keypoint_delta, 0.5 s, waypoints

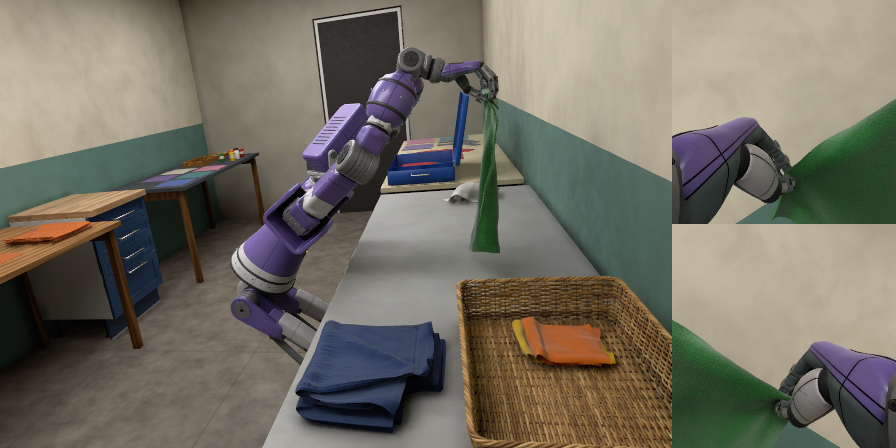R 392 81 1300, 55 83 -7, 81 -55 -18, 2, tips 13 42 123, 19 58 126, 3 58 126, -12 51 122. L 440 78 1521, 54 83 -12, -81 56 17, 0, tips 17 -42 123, 21 -56 126, 4 -53 125, -12 -49 121. Base. Camera 608, -3 28 96, 99 12 0

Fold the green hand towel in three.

R495497501504498499496503500t504521491i501484494m501491496r500501500 L494498501502498499502498499t500486494i499512495m500503498r500500500 B503500499
